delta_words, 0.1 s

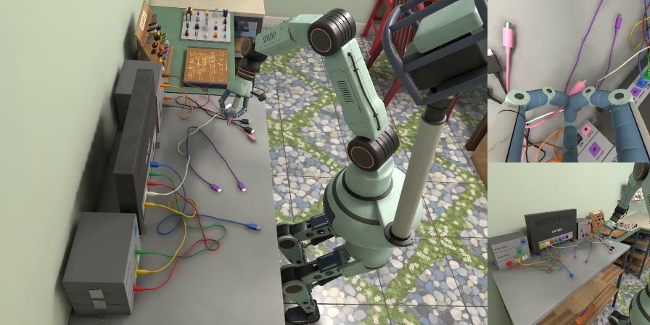R 43 1023 1171, -28 85 -44, -83 -45 -32, 2, tips 0 -9 133, 7 4 129, -7 7 133. Base. Camera 1123, 7 73 68, 100 -9 0

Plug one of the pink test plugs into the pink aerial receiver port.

R left 10 away 3 tipnear 2 cw 9 tipleft 1 close 2t500505496i499499500m509493493 B500500500
